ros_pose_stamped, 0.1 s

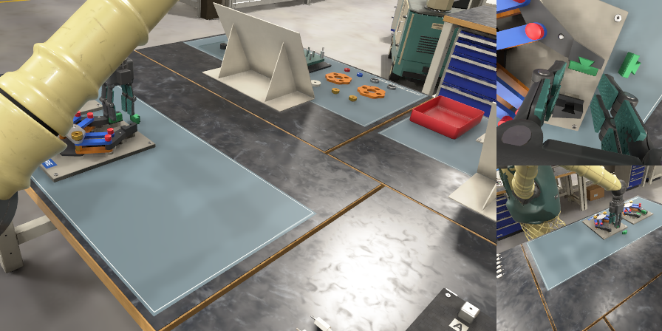R 743 -182 78, 0 0 -100, 79 -62 0, 45. Base. Camera -342 -632 648, 84 5 -54, 12 -99 9
pose: {position: {x: 0.7433, y: -0.1818, z: 0.0775}, orientation: {x: -0.899, y: -0.438, z: -0.002, w: 0.001}}
gripper: {position: 0.0447}
base: {forward: 0.0000, left: 0.0000, turn_left: 0.000}

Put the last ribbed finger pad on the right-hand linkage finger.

pose: {position: {x: 0.7485, y: -0.1813, z: 0.1003}, orientation: {x: -0.868, y: -0.496, z: -0.002, w: 0.001}}
gripper: {position: 0.0587}
base: {forward: -0.0001, left: 0.0000, turn_left: 0.000}
